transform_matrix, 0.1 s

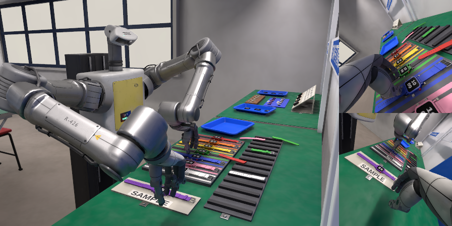R 554 -438 83, 0 0 -100, 1 100 0, 29, tips 15 28 134, 26 73 135, 7 73 136, -11 44 71. L 431 -6 33, 0 17 -99, -4 -99 -17, 28, tips 15 -29 134, 26 -73 136, 7 -72 135, -11 -44 68. Base. Camera 850 -956 444, -47 85 -24, 88 48 -1
right matrix: -1.000 0.007 0.001 0.554 0.007 1.000 0.004 -0.438 -0.001 0.004 -1.000 0.083; gripper: 0.029; thumb: 0.015 0.028 0.134; index: 0.026 0.073 0.135; middle: 0.007 0.073 0.136; ring: -0.011 0.044 0.071
left matrix: 0.999 -0.036 -0.001 0.431 -0.035 -0.985 0.169 -0.006 -0.007 -0.169 -0.986 0.033; gripper: 0.028; thumb: 0.015 -0.029 0.134; index: 0.026 -0.073 0.136; middle: 0.007 -0.072 0.135; ring: -0.011 -0.044 0.068
base: 0.000 0.000 0.000

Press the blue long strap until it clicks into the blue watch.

right matrix: -1.000 0.007 0.001 0.555 0.007 1.000 0.004 -0.438 -0.001 0.004 -1.000 0.083; thumb: 0.014 0.028 0.135; ring: -0.011 0.043 0.071
left matrix: 0.999 -0.033 0.002 0.435 -0.032 -0.985 0.171 -0.005 -0.004 -0.171 -0.985 0.023; index: 0.026 -0.074 0.136; middle: 0.007 -0.073 0.135; ring: -0.011 -0.044 0.070
